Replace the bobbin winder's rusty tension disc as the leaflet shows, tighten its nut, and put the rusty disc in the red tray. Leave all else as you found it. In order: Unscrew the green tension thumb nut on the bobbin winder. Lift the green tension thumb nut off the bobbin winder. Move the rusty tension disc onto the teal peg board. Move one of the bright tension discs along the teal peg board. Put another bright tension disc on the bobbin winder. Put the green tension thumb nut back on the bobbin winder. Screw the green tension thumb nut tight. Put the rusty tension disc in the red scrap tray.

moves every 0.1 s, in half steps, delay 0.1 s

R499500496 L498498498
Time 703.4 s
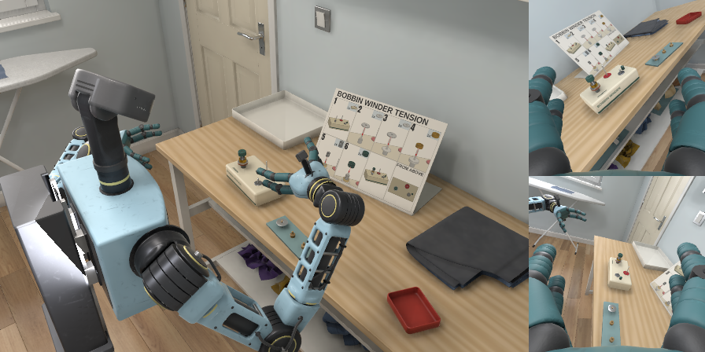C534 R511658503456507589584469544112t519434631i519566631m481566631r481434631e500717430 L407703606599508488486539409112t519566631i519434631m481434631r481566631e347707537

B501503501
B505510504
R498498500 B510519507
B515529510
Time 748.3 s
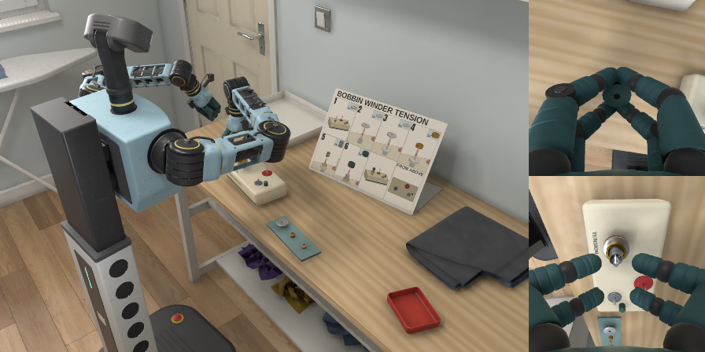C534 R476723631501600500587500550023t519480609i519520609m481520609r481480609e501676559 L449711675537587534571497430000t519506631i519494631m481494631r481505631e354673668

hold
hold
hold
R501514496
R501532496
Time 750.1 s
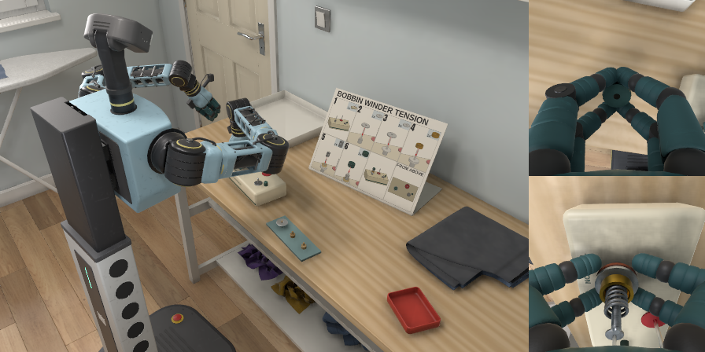C534 R476741630500600500587500550023t519480609i519520609m481520609r481480609e500685558 L449711674537586534571497430000t519506631i519494631m481494631r481505631e353673668

Rt500505500i500495500m500495500r500505500
Rt500500499i500499499m500499499r500501499
Rt500501498i500498498m500498498r500502498
hold
R500494498t500503499i500497498m500497498r500503498e502490502
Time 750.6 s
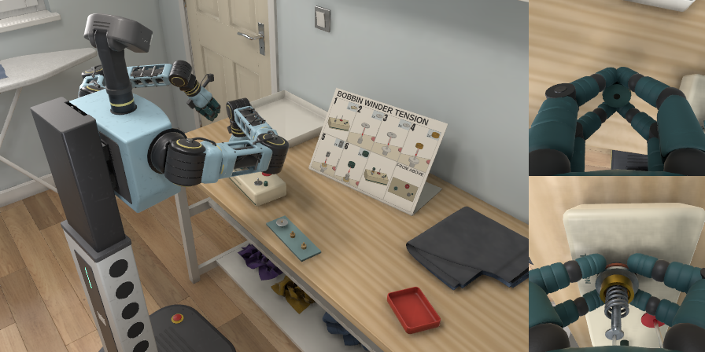C534 R476741630500600500587500550016t519484609i519516609m481516609r481484609e500685558 L449711675537586534571497430000t519506631i519494631m481494631r481505631e353673668

R500482498i500497499m500497499r500502499
R500462498t500502500
R498442498
R498434498
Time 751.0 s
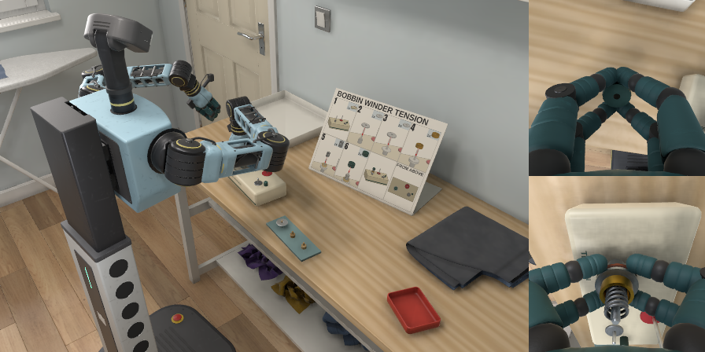C534 R476739630500600500587500550014t519485609i519515609m481515608r481485608e501683558 L449711675537586534571497430000t519506631i519494631m481494631r481505631e353673668

R500436498r500502499
R501452496t500502499r500503499
R501472496
Ri500496498m500497498
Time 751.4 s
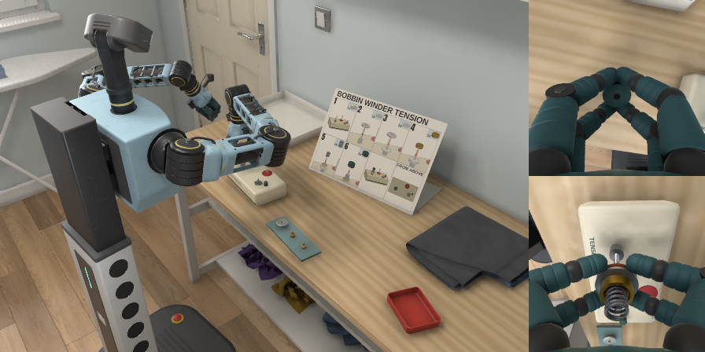C534 R476729630500600500587500550014t519485609i519515609m481515609r481485608e502679558 L449711674537586534571497430000t519506631i519494631m481494631r481505631e353673668

hold
R498498498
Ri500497498
R498496498
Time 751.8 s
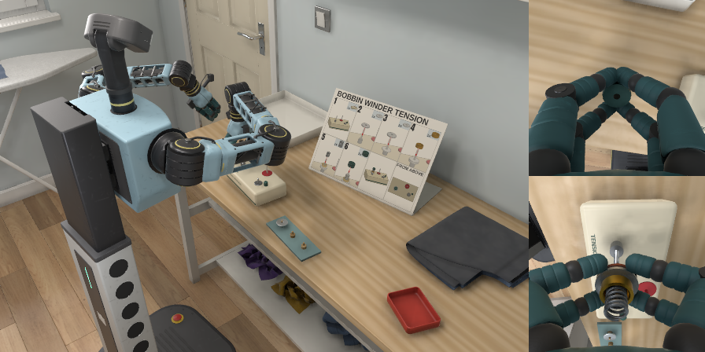C534 R476727630500600500587500550013t519485609i519515609m481515608r481485609e502678558 L449712675537586534571497430000t519506631i519494631m481494631r481505631e353673668

R500478498
R503460492
R515452464
R529456431
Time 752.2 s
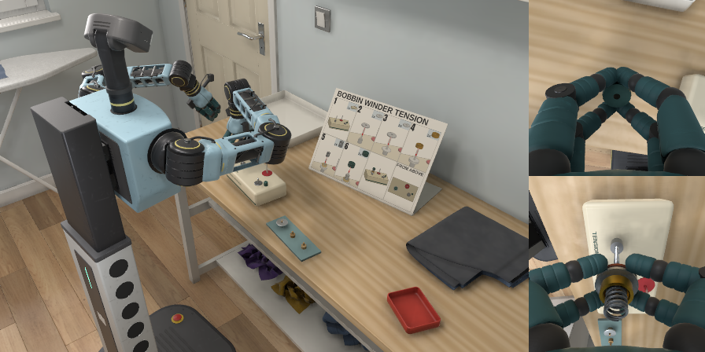C534 R476723630500600500587500550013t519485609i519515609m481515608r481485609e502677559 L449712675537586534571497430000t519506631i519494631m481494631r481505631e353673668

R546472401e555494419
R554488384e558500397
R559498377e554500382
R557502375
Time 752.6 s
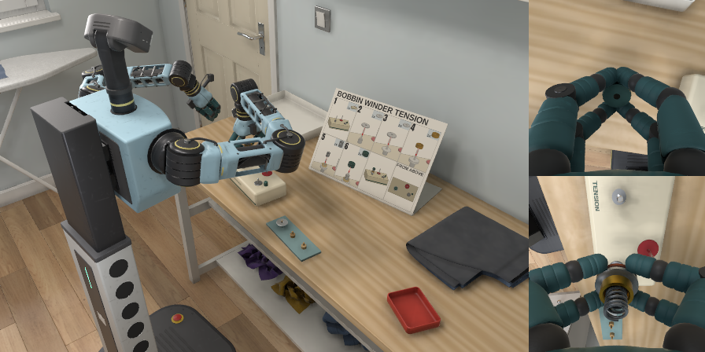C534 R484719614500600501587499550013t519485609i519515609m481515608r481485609e510676546 L449711674538586533571496430000t519506631i519494631m481494631r481505631e353673668

R559504375
R559506375
R559508375
R557514375
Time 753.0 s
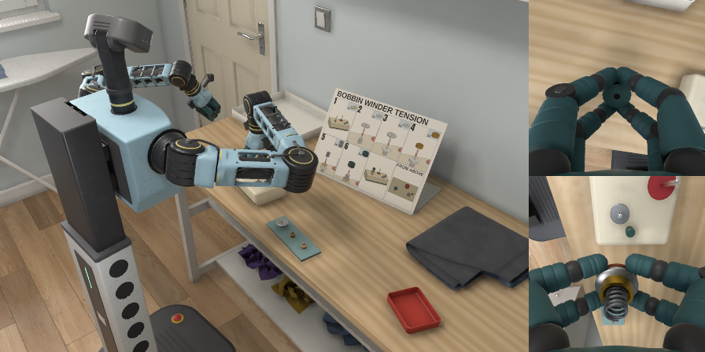C534 R494720593500600501587500550013t519485609i519515609m481515608r481485609e517676524 L449711674538586533571496430000t519506631i519494631m481494631r481505631e353673668

R557526377
R555538380
R552554386
R549564392
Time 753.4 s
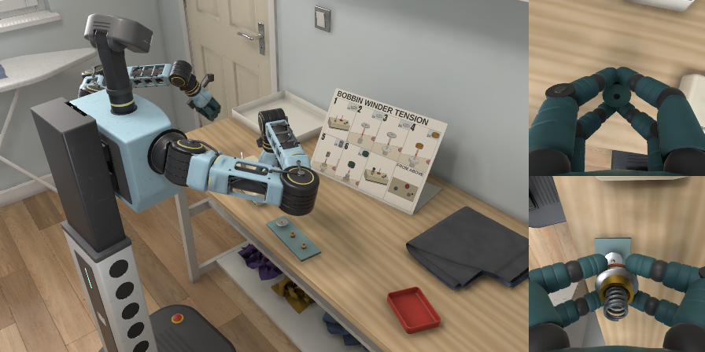C534 R504725573500600501587500550013t519485609i519515609m481515608r481485609e516675499 L449711674538586534571497430000t519506631i519494631m481494631r481505631e353673668

R546572399
R543572407
R534560426
R526544445
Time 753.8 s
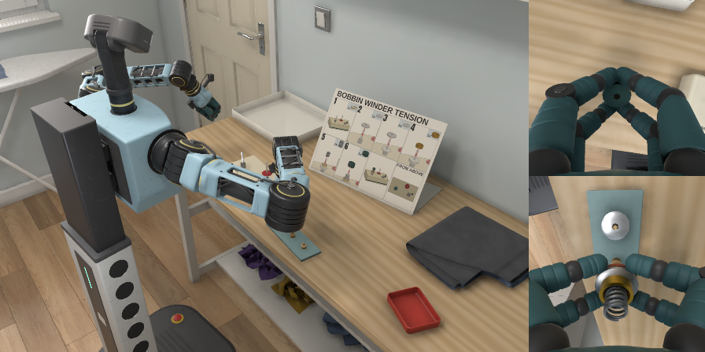C534 R512737556499600500587500550013t519485609i519515609m481515608r481485609e509672481 L449711674537586534571497430000t519506631i519494631m481494631r481505631e353673668

R512524467
hold
hold
hold
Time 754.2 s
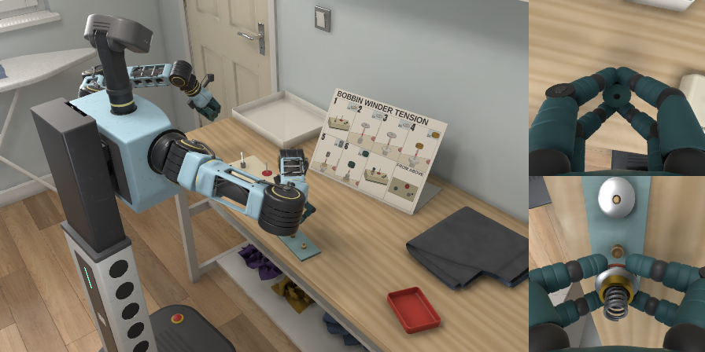C534 R515742550500600500587500550013t519485609i519515609m481515608r481485609e506670476 L449711674537586534571497430000t519506631i519494631m481494631r481505631e353673668

hold
hold
hold
R498498502
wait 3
R498516500
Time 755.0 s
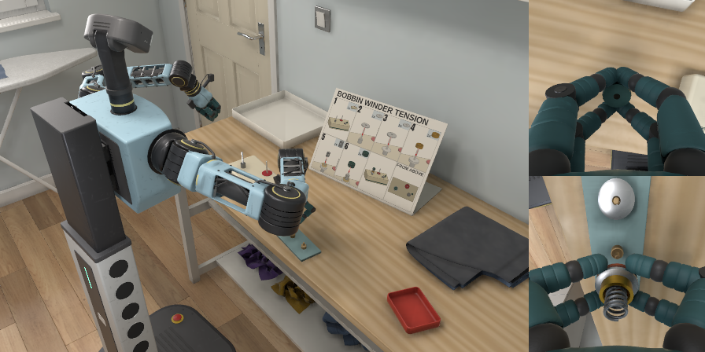C534 R514742551500600500587500550013t519485609i519515609m481515608r481485609e506671476 L449711674537586534571497430000t519506631i519494631m481494631r481505631e353673668

R498534500500500498500
R498548498
R500550498
R500542498t500503498m500498499r500503498
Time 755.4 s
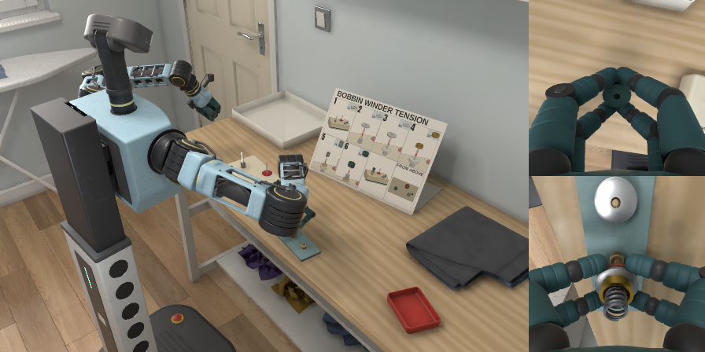C534 R514748551500600500587500550013t519485609i519515609m481515608r481485609e507672477 L449711674537586534571497430000t519506631i519494631m481494631r481505631e353673668

R498532500
R498524500
R498520500
hold
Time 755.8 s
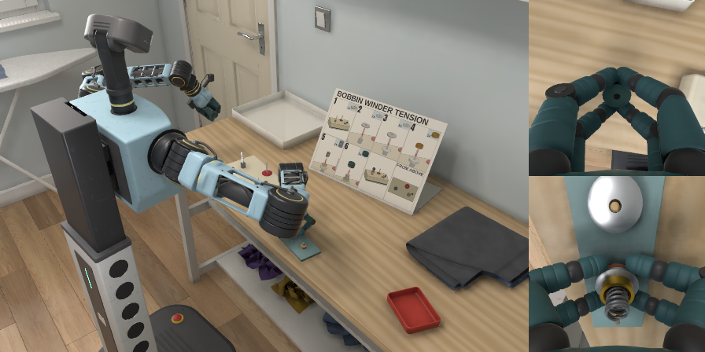C534 R515754551500600500587500550013t519486608i519515609m481515609r481485608e507674478 L449711674537586534571497430000t519506631i519494631m481494631r481505631e353673668

R498506498
hold
hold
hold
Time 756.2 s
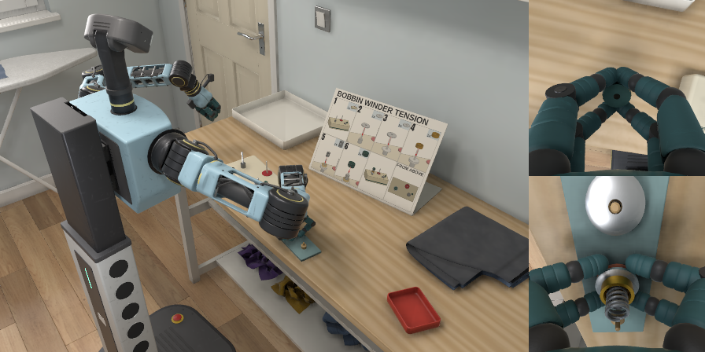C534 R515755551500600500587500550013t519486608i519515609m481515609r481485608e507675479 L449711674537586534571497430000t519506631i519494631m481494631r481505631e353673668

Rt500501499m500498499
Rt500501500i500499500m500499500r500501500
Rt500499500i500501500m500501500r500499500
Rt500497500i500503500m500503500r500497500
Rt500496500i500504500m500504500r500496500
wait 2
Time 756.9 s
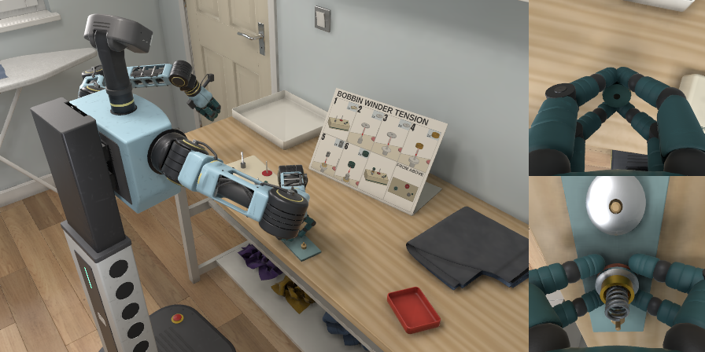C534 R515755551500600500587500550019t519482609i519518609m481518609r481482609e507675478 L449711674537586534571497430000t519506631i519494631m481494631r481505631e353673668

Rt500499500
Rt500499500i500501500m500501500r500499500
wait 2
R498492500
R498482500
R498482500
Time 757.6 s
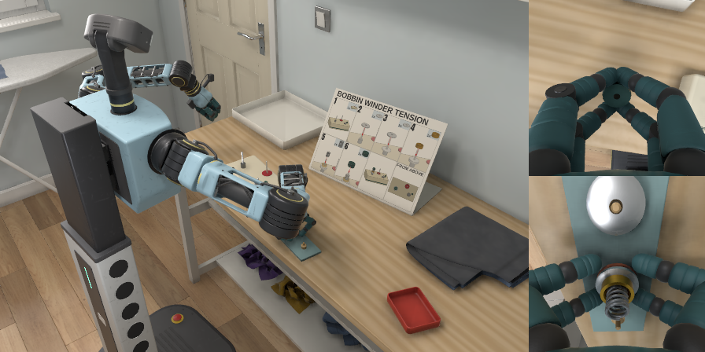C534 R514754551500600500587500550023t519480609i519520609m481520609r481480609e507675478 L449711674537586534571497430000t519506631i519494631m481494631r481505631e353673668

hold
hold
R500498500
hold
hold
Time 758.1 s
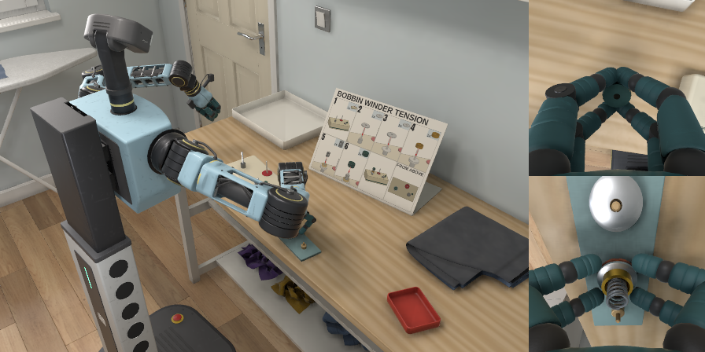C534 R514752551500600500587500550023t519480609i519520609m481520609r481480609e507674478 L449711674537586534571497430000t519506631i519494631m481494631r481505631e353673668

Rt500505500i500495500m500495500r500505500
hold
Ri500495500m500495500
Rt500505500i500495500m500495500r500505500
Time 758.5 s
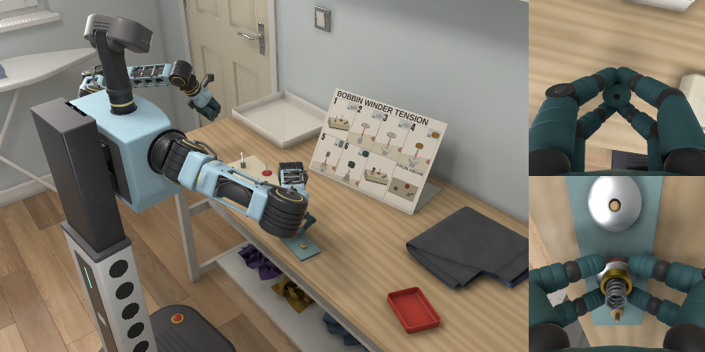C534 R515752551500600500587500550015t519484609i519516609m481516609r481484609e507674478 L449711674537586534571497430000t519506631i519494631m481494631r481505631e353673668

Rt500505500i500495500m500495500r500505500
Rt500501500i500498499m500498499r500502499
Rt500501498i500497497m500496497r500503497
hold
R498496498m500497497
R498486498t500502499i500497499m500497498r500503499
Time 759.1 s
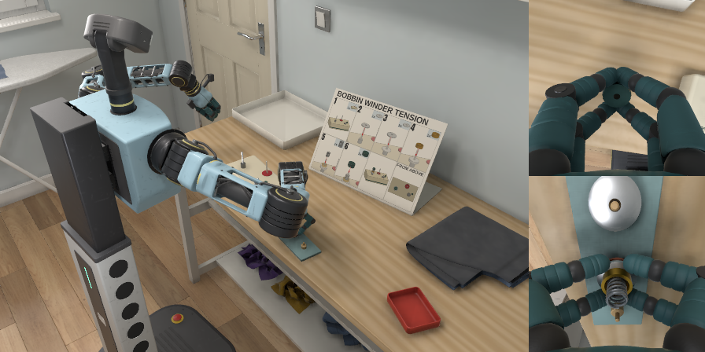C534 R515752551500600500587500550009t519487608i519513608m481513608r481487608e507674478 L449711674537586534571497430000t519506631i519494631m481494631r481505631e353673668

R498470500m500497499
R498452500
R495440505
R487440518
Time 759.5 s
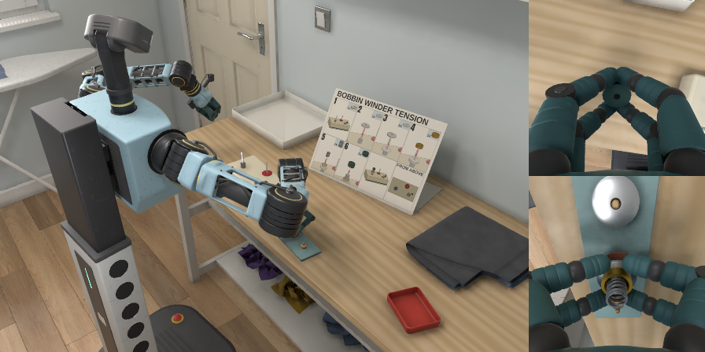C534 R515748551500600500587500550008t519487608i519512608m481513608r481487608e507673477 L449711674537586534571497430000t519506631i519494631m481494631r481505631e353673668

R477450535e517502526
R469468550e525512542
R466482556500498502500e527518552
R469492552
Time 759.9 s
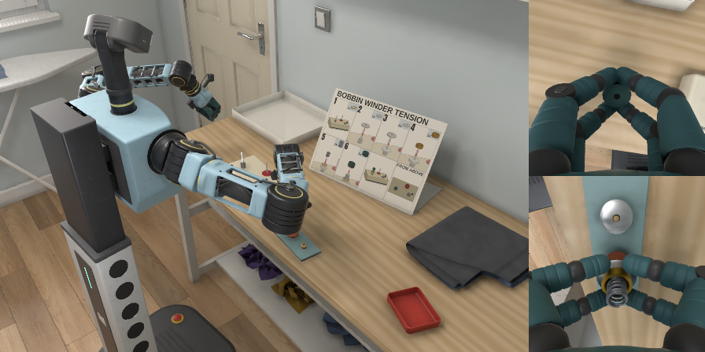C534 R512739556501600500587499550008t519488608i519512608m481513608r481487608e509672480 L449711674537586534571497430000t519506631i519494631m481494631r481505631e353673668

R475494539
R483496522
L498498498
hold
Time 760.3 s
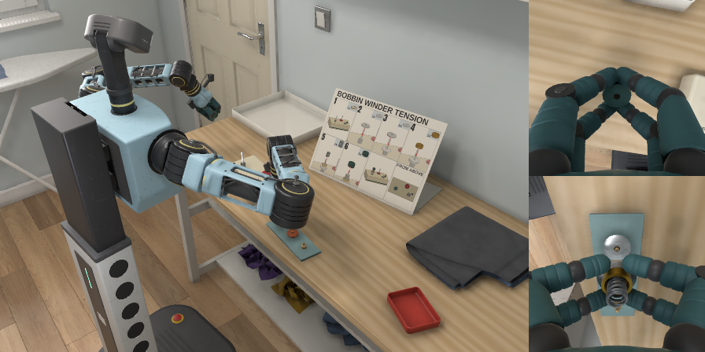C534 R507738563500600500586500550008t519488608i519512608m481513608r481487608e512675487 L449711674537586534571497430000t519506631i519494631m481494631r481505631e353673668

hold
R500514500
R500530500
R500546500
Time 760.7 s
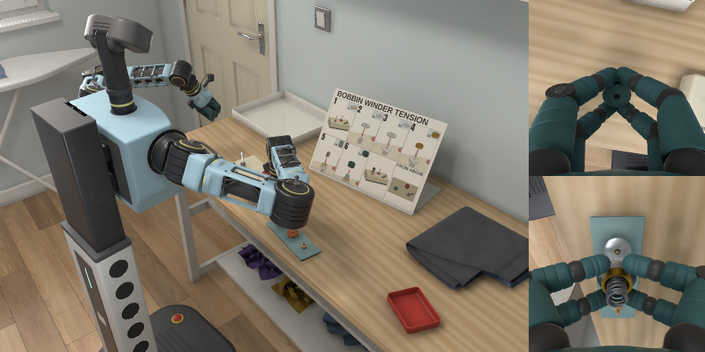C534 R507740564500600500586501550008t519488608i519512608m481513608r481487608e512676488 L449711674537586534571497430000t519506631i519494631m481494631r481505631e353673668

R500552498502502498500
R500548498
R500538498
R498528498
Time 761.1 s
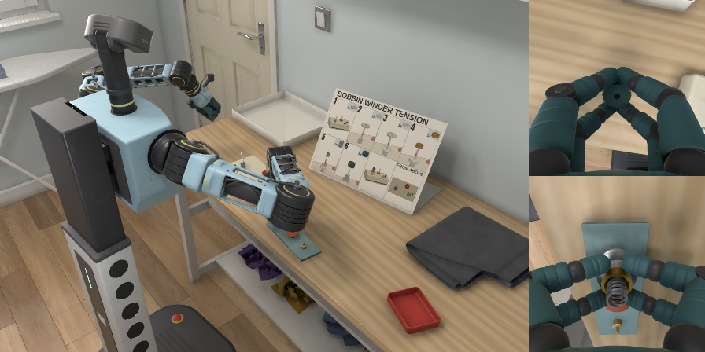C534 R507748564500600500587500550008t519488608i519512608m481513608r481487608e512678488 L449711674537586534571497430000t519506631i519494631m481494631r481505631e353673668

R498522498
R498514500
R498506500500500500500
hold
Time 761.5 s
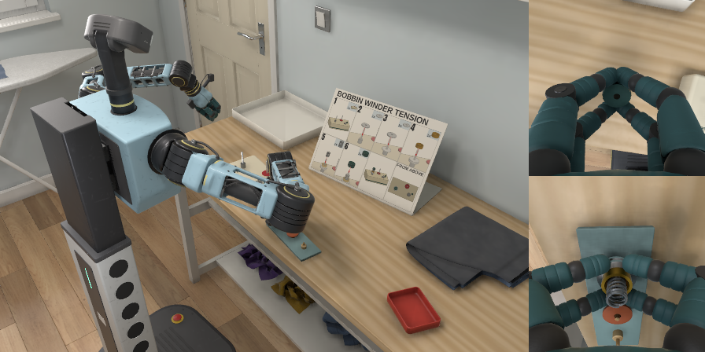C534 R507752564500600501587500550008t519488608i519512608m481513608r481487608e512680489 L449711674537586534571497430000t519506631i519494631m481494631r481505631e353673668

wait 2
Rt500498501i500502500m500502500r500499500
Rt500494501i500506501m500506501r500494501
Rt500493501i500508501m500507501r500493501
Rt500493501i500507501m500507501r500493501
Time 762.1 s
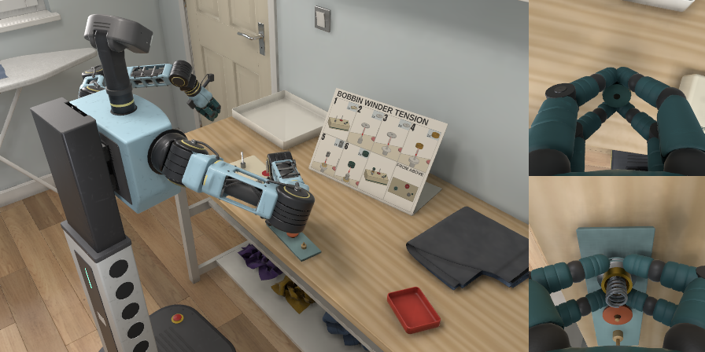C534 R507752564500600500587500550011t519486608i519514608m481514608r481486608e512680489 L449711674537586534571497430000t519506631i519494631m481494631r481505631e353673668

Rt500497500m500504500r500496500
hold
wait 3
R498504498
R498514498
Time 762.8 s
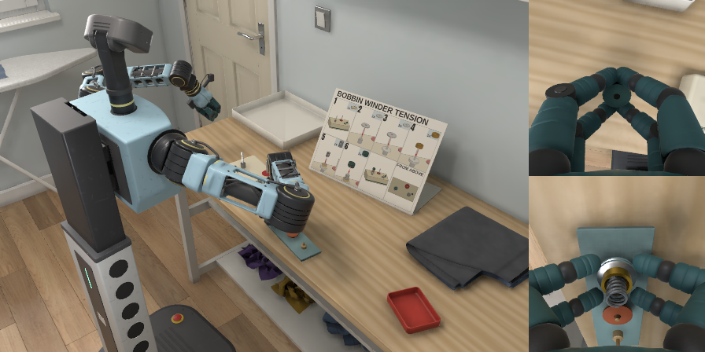C534 R507752564500600500587500550024t519480609i519520609m481520609r481480609e512680489 L449711674537586534571497430000t519506631i519494631m481494631r481505631e353673668

R498518498
R498514498
hold
hold
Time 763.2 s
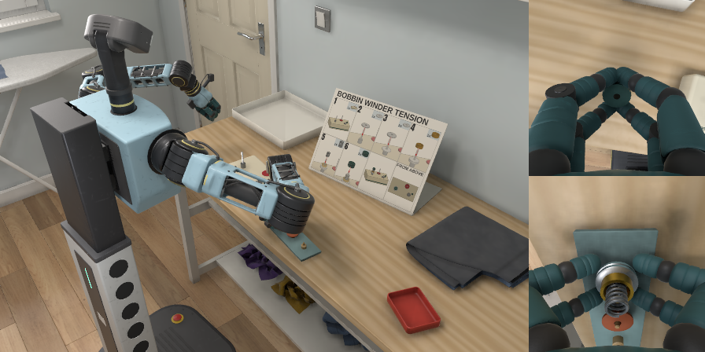C534 R507754564500600500587500549024t519480609i519521609m481520609r481480609e512681489 L449711674537586534571497430000t519506631i519494631m481494631r481505631e353673668

hold
Rt500505500i500495500m500495500r500505500
hold
Rt500505500i500495500m500495500r500505500
Rt500502500
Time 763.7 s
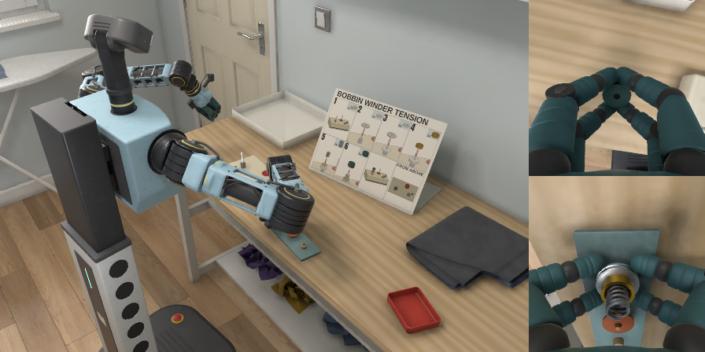C534 R507755563500600500587500550018t519483609i519518609m481517609r481482609e511681489 L449711674537586534571497430000t519506631i519494631m481494631r481505631e353673668

Rt500501499i500498498m500498499r500501499
Rm500498498r500501498
R498498500
R498490500r500501499
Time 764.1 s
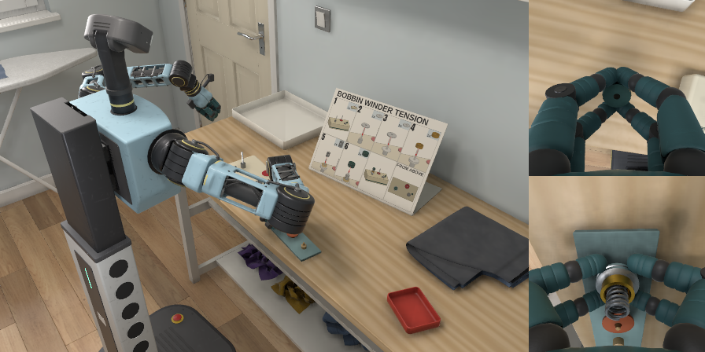C534 R507755563500600500587500550015t519484609i519516609m481516609r481484608e511681489 L449711674537586534571497430000t519506631i519494631m481494631r481505631e353673668

R498480500m500499499
R500468498
R500462498
R500460500t500501499
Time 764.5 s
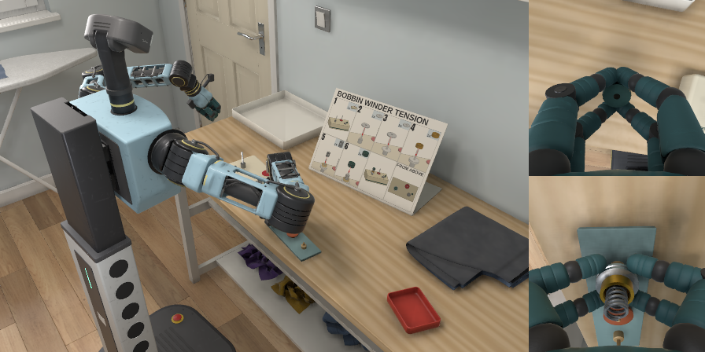C534 R507751563500600501587500549015t519484609i519516608m481515608r481484608e511680489 L449711674537586534571497430000t519506631i519494631m481494631r481505631e353673668

R498464500i500498499r500502499
Rt500502499m500498499
R498488498
hold
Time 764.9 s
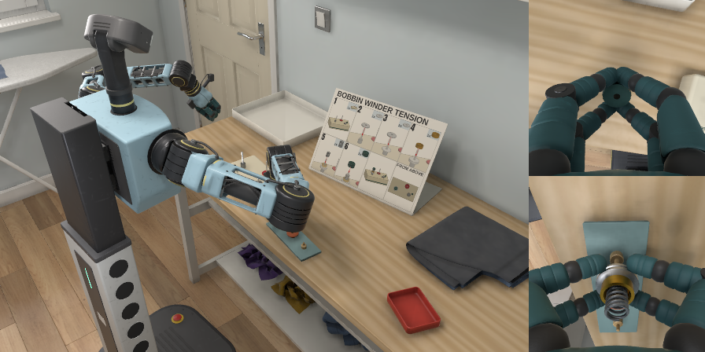C534 R507746564500600501587500550015t519485608i519516608m481515608r481484608e512678488 L449711674537586534571497430000t519506631i519494631m481494631r481505631e353673668

Rr500502499
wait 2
R498480500
R497458504
R489432519
